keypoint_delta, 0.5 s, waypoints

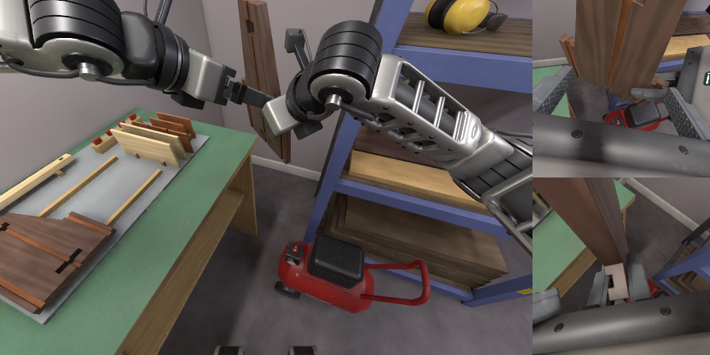R 27 232 345, -25 74 62, 86 -13 50, 15. L -42 157 341, 60 54 60, 71 0 -71, 109. Base. Head 0 49. Camera 459, 0 75 66, 100 0 0

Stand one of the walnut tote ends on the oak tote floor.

R498497500513498508488502493 L503503499501502496495501503 B499500520
